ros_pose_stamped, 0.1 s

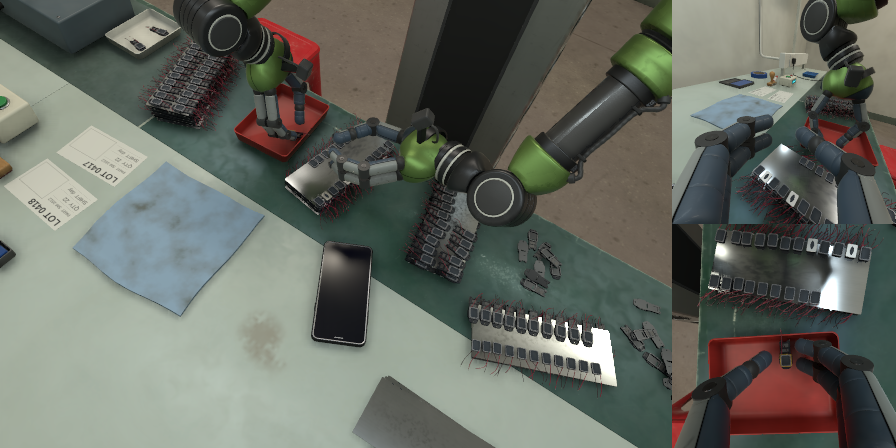R 172 -197 35, -4 37 -93, 99 10 0, 25, tips 0 -22 146, 12 20 146, -12 20 147. L 228 -65 113, 42 -89 -17, -91 -42 0, 24, tips 0 21 146, 12 -20 147, -12 -20 146. Camera 637 151 621, -49 -25 -84, -56 82 9
right_pose: {position: {x: 0.1721, y: -0.1973, z: 0.0350}, orientation: {x: -0.658, y: -0.729, z: -0.124, w: 0.141}}
right_gripper: {position: 0.0249}
right_thumb: {thumb_x: 0.0000, thumb_y: -0.0218, thumb_z: 0.1456}
right_index: {index_x: 0.0115, index_y: 0.0203, index_z: 0.1465}
right_middle: {middle_x: -0.0115, middle_y: 0.0201, middle_z: 0.1469}
left_pose: {position: {x: 0.2281, y: -0.0652, z: 0.1128}, orientation: {x: 0.647, y: -0.411, z: 0.541, w: 0.347}}
left_gripper: {position: 0.0243}
left_thumb: {thumb_x: 0.0000, thumb_y: 0.0215, thumb_z: 0.1458}
left_index: {index_x: 0.0115, index_y: -0.0199, index_z: 0.1465}
left_middle: {middle_x: -0.0115, middle_y: -0.0199, middle_z: 0.1465}

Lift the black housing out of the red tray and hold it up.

right_pose: {position: {x: 0.1731, y: -0.1948, z: 0.0262}, orientation: {x: -0.657, y: -0.730, z: -0.125, w: 0.141}}
right_gripper: {position: 0.0251}
right_thumb: {thumb_x: 0.0000, thumb_y: -0.0219, thumb_z: 0.1456}
right_index: {index_x: 0.0115, index_y: 0.0209, index_z: 0.1464}
right_middle: {middle_x: -0.0115, middle_y: 0.0202, middle_z: 0.1469}
left_pose: {position: {x: 0.2279, y: -0.0652, z: 0.1128}, orientation: {x: 0.647, y: -0.411, z: 0.541, w: 0.347}}
left_gripper: {position: 0.0244}
left_thumb: {thumb_x: 0.0000, thumb_y: 0.0216, thumb_z: 0.1458}
left_index: {index_x: 0.0115, index_y: -0.0201, index_z: 0.1464}
left_middle: {middle_x: -0.0115, middle_y: -0.0201, middle_z: 0.1464}
